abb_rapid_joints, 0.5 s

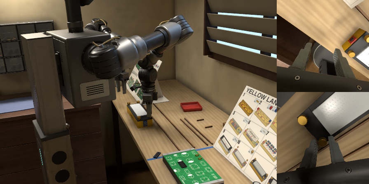R joints 103 -7 -125 114 -51 -2 -115, 377 -10 840, 0 1 -100, 62 79 0, 24. L joints 102 48 -117 136 -71 -8 8, 369 303 881, 0 0 -100, 21 -98 0, 47. Torso joints 717. Base. Camera -287 -1177 1415, 44 84 -32, 88 -48 -6
T_ROB_R: MoveAbsJ [103.3,-7.4,-124.8,113.8,-51.2,-1.6,-115.5], vmax, fine, tool0;
T_ROB_R: g_MoveTo 24.3;
T_ROB_L: MoveAbsJ [101.5,47.6,-117.3,136.4,-71.4,-7.9,7.7], vmax, fine, tool0;
T_ROB_L: g_MoveTo 46.9;
Set_torso [717.3];
Set_base [0.0,0.0,0.0];

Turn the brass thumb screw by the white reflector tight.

T_ROB_R: MoveAbsJ [103.8,-7.9,-125.1,113.8,-50.9,-1.4,-155.5], vmax, fine, tool0;
T_ROB_R: g_MoveTo 0.3;
T_ROB_L: MoveAbsJ [101.7,47.6,-117.2,136.5,-71.5,-7.7,7.7], vmax, fine, tool0;
Set_torso [716.0];
